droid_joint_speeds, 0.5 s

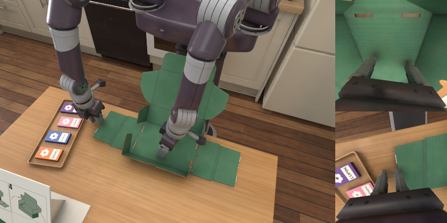R joints 13 58 30 81 -2 19 -12, 402 -273 23, -13 2 -99, 0 100 2, 23. L joints -17 48 55 60 42 20 -123, 411 24 18, -4 -23 -97, 98 -18 0, 80. Torso joints 865. Base. Camera 813 163 741, -59 -21 -78, -35 94 1

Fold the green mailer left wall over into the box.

[0.35, 0.08, 0.00, -0.24, 1.16, 0.77, -1.46, 0.72, 0.00, 0.00, 0.00, 0.00, 0.00, 0.00, 0.00, 0.15, 0.000, 0.000, 0.000, 0.000]
